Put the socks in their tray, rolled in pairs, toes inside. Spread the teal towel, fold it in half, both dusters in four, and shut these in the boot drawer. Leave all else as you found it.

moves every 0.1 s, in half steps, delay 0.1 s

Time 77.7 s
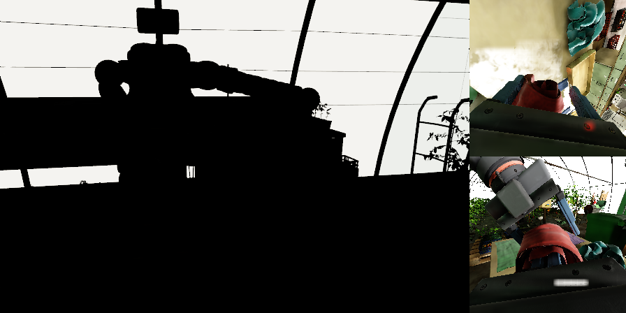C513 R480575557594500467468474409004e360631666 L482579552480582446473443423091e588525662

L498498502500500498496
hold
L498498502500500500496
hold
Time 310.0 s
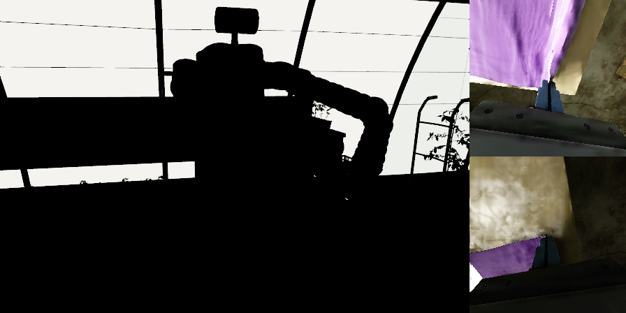C513 R584614531506600501599494515002e457550542 L594614475506600501599494516002e639531590

R446460492505500468500 L443460491505500470500
R441472491507498471500 L441472491505500470500
R439480490507500471500 L441480491505500470500
R442488493504500472500 L442486493505500470500
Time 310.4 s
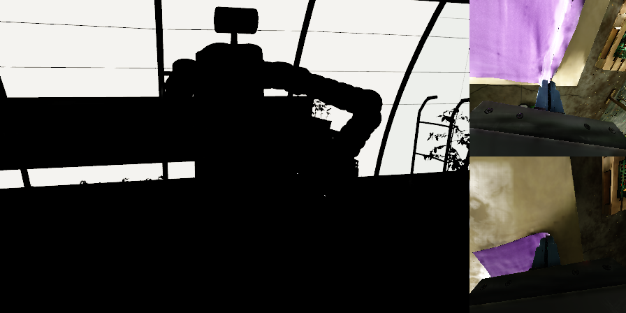C513 R573607529528596505595472515002e435553542 L582607473527596504595472515002e628524581

R440492493504500472500 L440488493505500470500
R438500492504500472500e409528529 L438498492504500472500e393504449
R439508490504500474500 L439508490504500474500e388510452
R444516492504500474500 L443516491504500474500
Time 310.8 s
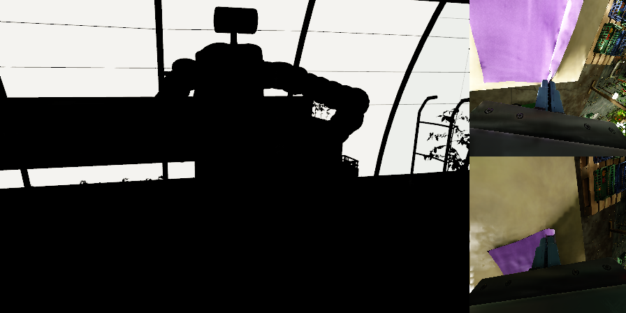C513 R560606527546588507587453514002e413559547 L569607470547588507587453514002e612522571

R450520493504500474500 L448520492503500476500
R458524495503500478500 L458520495503502478500
R466520496504500484500 L466518496502502484500
R474520498503500486500 L474520498501500486500
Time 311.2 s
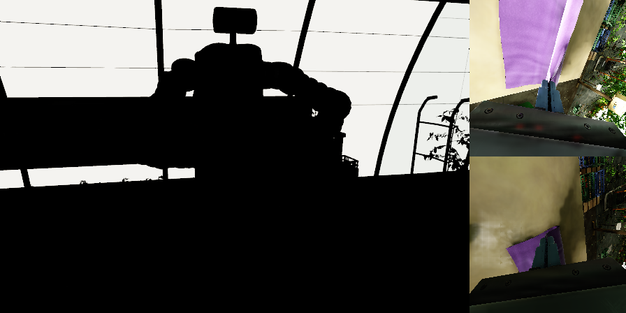C513 R550611525561579509578439512002e397565556 L559611468561579510578439512002e593525565

R482516498501500486500 L482516500501500486500
R490512500 L489510502
hold
R502498502
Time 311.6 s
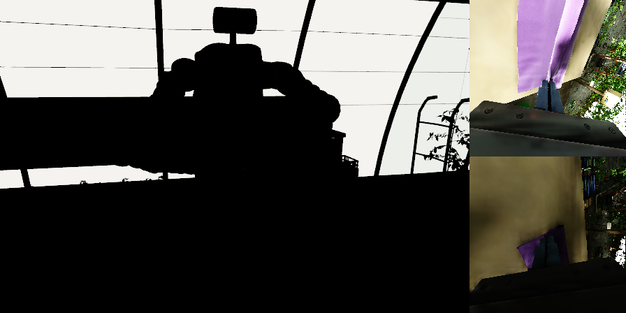C513 R546614524566574510573433511002e391569561 L555614468566574510573433511002e583528563

hold
R500498502 L500498502
R488504497 L490504498
R479510493 L481510494
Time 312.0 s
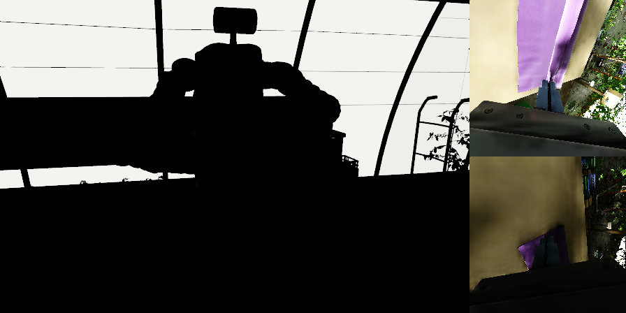C513 R545615524566574510573433511002e390569561 L554615467566574510573433512002e582528563

R476510490 L477510493
R479506491 L481506492
R487504495 L489502495500500500500
R494502499500500500530 L494500501500500500530
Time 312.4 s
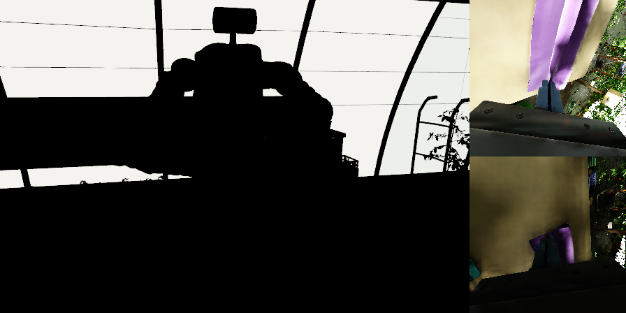C513 R540617522566574510573433511002e387569562 L550617465566574510573433511002e575531562

R498496502 L500496502
L502494502
R502494502
L501496504
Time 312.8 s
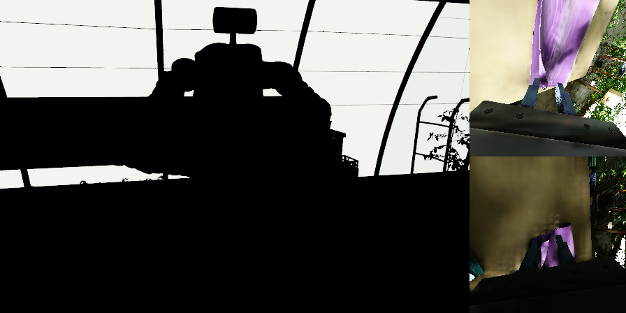C513 R540617522566574510573433511032e386569563 L550617465566574510573433511032e575531562

hold
hold
R492490500500500502500e501490494 L489490502500500502500
R482484498499500504500 L480482500499500504500
R478480497499500504500 L478478499499500504500
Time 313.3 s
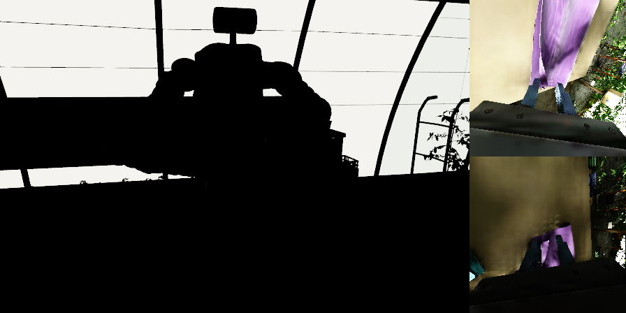C513 R539617522566574510574433511032e386568562 L549617465566574510574433511032e574530562

R482482500499498506500 L485480501499502506500
R485478501496490507500 L496480501499510514500e507490497
R489478502496484509500 L506478501499520522500
R489476502493480511500 L516476502501526525500
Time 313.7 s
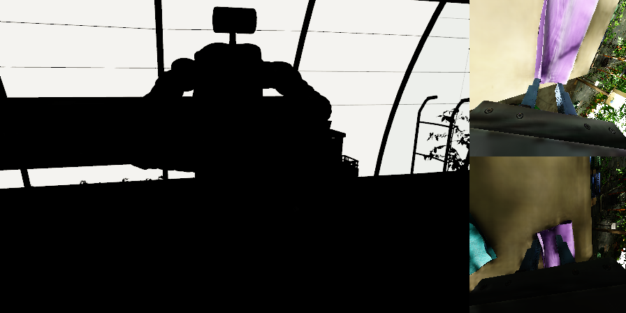C513 R535612521562578512576437516032e384562560 L546612464560579507579439508032e581525562

R487474503493478511503 L520476504501528525503
R485472503493478511500 L522472503500528527500
R487476501493480511500 L523474505500526527500
R489478502494480509500 L525478506501526525500
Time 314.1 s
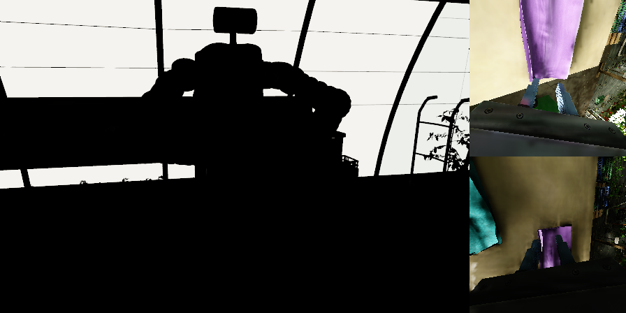C513 R532608521555582516577443529035e384558557 L549608464547588497588453493035e595522565

R491480502494478509500 L525480506499528524500
R493484503493478511500 L523484505498528526500
R495488503493478511500 L521488505501526525500e542510522
R498494500490474506500 L521494507502528519500e529508515
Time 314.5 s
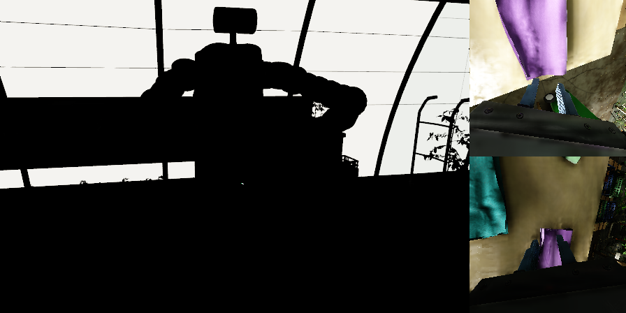C513 R530604520546587520575450543035e386554554 L554604465528595489592470474035e612521571

R499498496487470503500 L519496506503532515500
R502500490487468501500 L520498504504532511500
R506498483487468501500e533488481 L520496504506532510500
R507496477485468501500 L521498505506532510500
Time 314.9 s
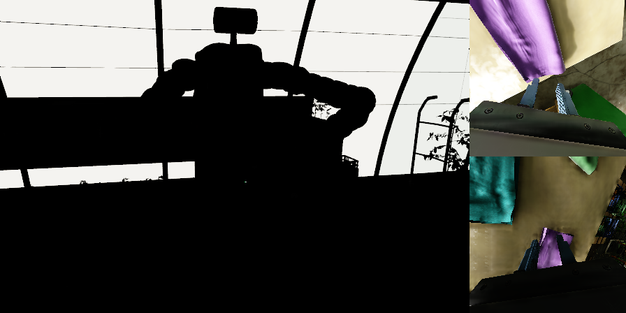C513 R530604519538590522563457564035e391550550 L558604465513598486585482451035e622522576

R508496473485468501500 L521498505504532511500
R509498467485468501500 L521498505504532511500
R512498464485468501500 L521496505504532511500
R513498460485468503500 L521498505504532511500
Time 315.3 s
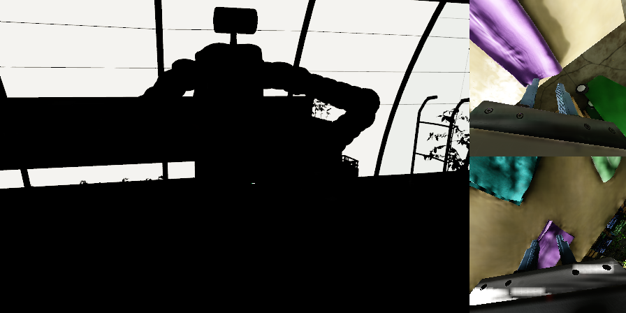C513 R532604512533592521546465582035e397547547 L563604466503599488572490432035e627523580

R514498456485468503500 L520498504504532511500e498510502
R516498454485468501500 L515498505506532510500
R514498454485468501500 L516496504506532510500
R512498454485468501500 L513498505504532511500
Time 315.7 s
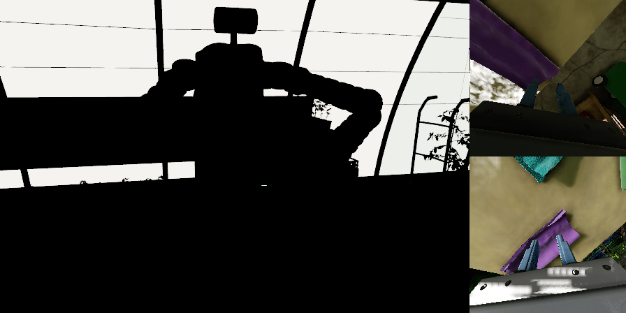C513 R534605503527594519527473592035e403545544 L566604466494599492557497418035e629523581

R515496450485468501500e555484482 L513498505504532511500
R515498450485468501500e555484482 L511498505504532511500
R517498451484468500500 L507498504504532509500
R515498452484468500500 L505498505504532509500
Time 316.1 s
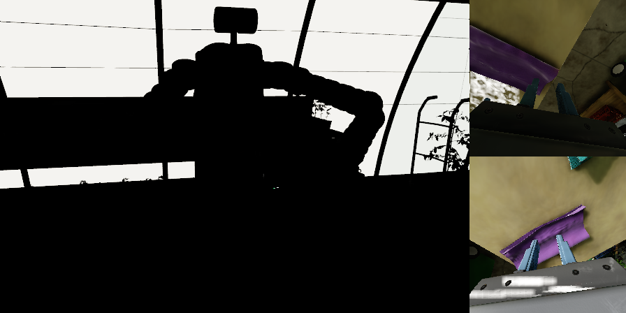C513 R537605493523596516505483598035e411541540 L569605466484599497536503407035e630526582

R514496454485470501500 L501496504504530509500
R514500458492482500500 L499500504503520507500
R517502459 L498502502
R518506457 L498506500
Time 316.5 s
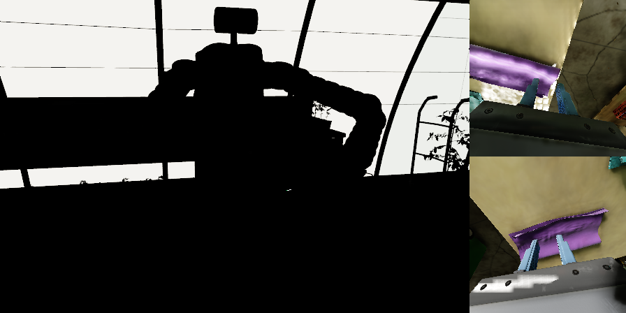C513 R541606481520597511485492598035e421539538 L570605467478597504515508401035e628528582

R520508457 L498510500
R520514455e573504496 L498514502
R523516454e579498495 L496514501
R523516454e582502498 L496514501
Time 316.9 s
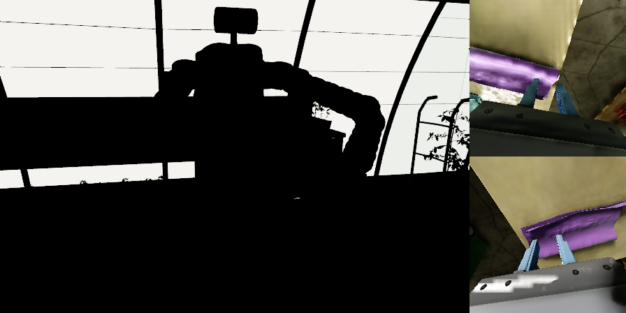C513 R545608473520597511485492598035e429539537 L570608466478597504515508401035e627529582

R520516455 L494516501
R512508474
L498500502
hold
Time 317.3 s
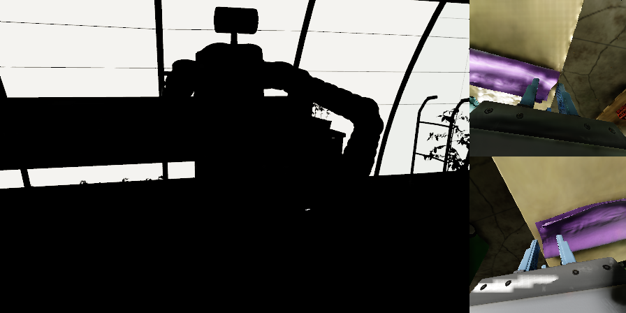C513 R550612464520597511485492598035e439539537 L569612466478597504515508401035e626531581

hold
hold
hold
R498498500
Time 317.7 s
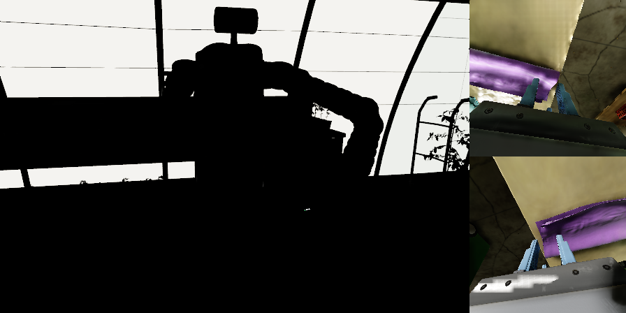C513 R550611464520597511485492599035e439539537 L569611466478598504515507401035e626531581

hold
R496496501
hold
hold
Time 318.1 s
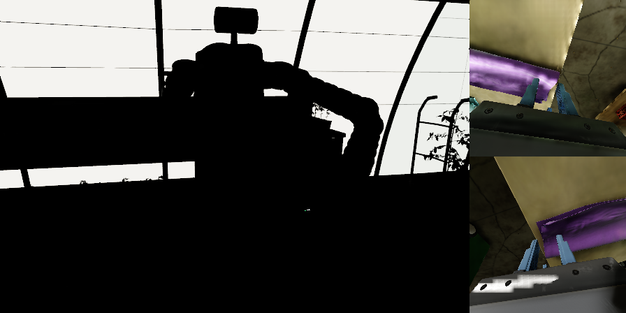C513 R549612463520597511485492599035e439539537 L569612466478598504515508401035e626531581

R499496504500498500500
R499502504 L498504500
R500514502 L499516496
R498522502500500502500 L497522495
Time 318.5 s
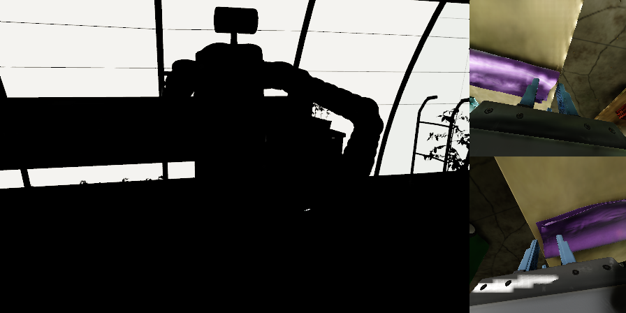C513 R549612464520597511484492598035e439539537 L569612466478598504515508401035e625531581

R498524502 L497522495e457516480
R498520502 L497518497
R499518504 L498514500
R499514504 L499514504
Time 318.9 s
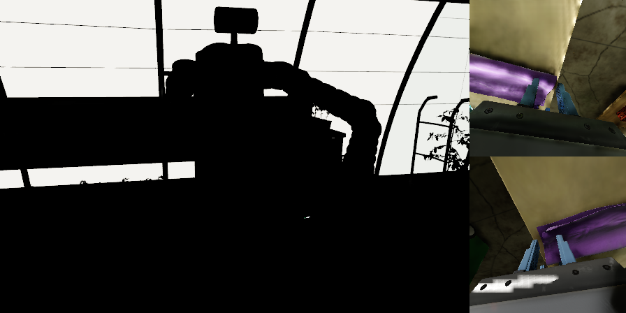C513 R549618463519598511484492598035e441542538 L569618464478597504515508401035e622534580

R500512502 L499512504
R498510502 L500510502
R498510502 L500508502
R498508502 L500504502
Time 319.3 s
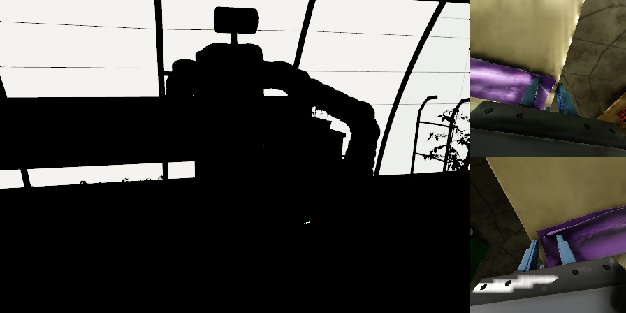C513 R549621463519598511484492598035e442543538 L569621464478598504515508401035e621535580

L497500503
hold
hold
hold
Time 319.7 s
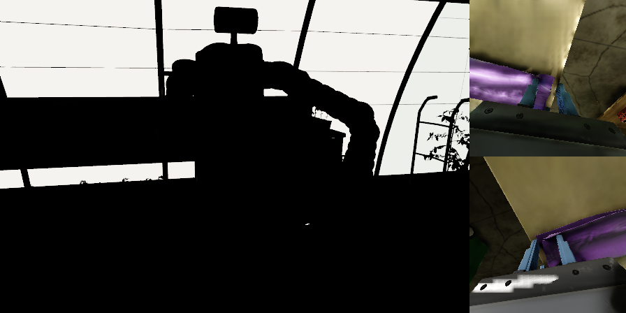C513 R549622463519598511484492598035e443543538 L569622465478598504515508401035e621536580

R499502506502500500494 L497498503504498501495
R498502508506500501490 L497498505506498499490
R498502510 L498498508506500499500
R496502509506500501490 L498498510506500501494
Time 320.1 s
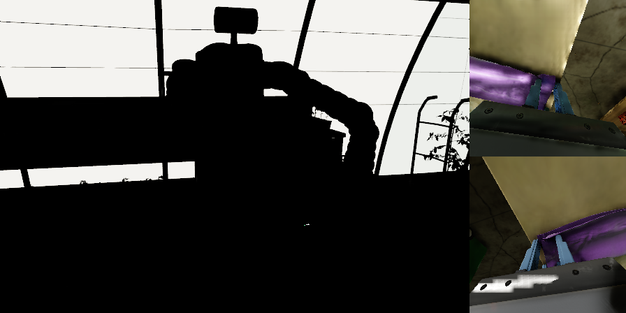C513 R549622464518597513484490598025e443543538 L569622465478597507516510402025e620536579

R495502511506500501494 L498500510506500501500
R497502512506500499492 L498500510504500501495
R496500509506500499500 L496500509506500501500
R496500509508500502493 L496500509508500502493
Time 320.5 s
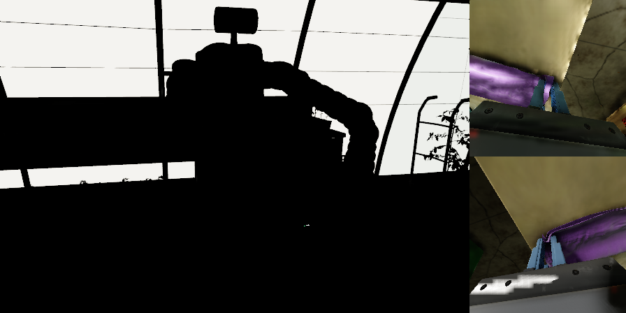C513 R549622465518597517484486598014e444544539 L569622466477597511516514402015e619536579

R495500511508500502493 L495500513508500500493
R497500514508500502495 L497500514508500500495
L497500512506500501495
L498502508502500500495
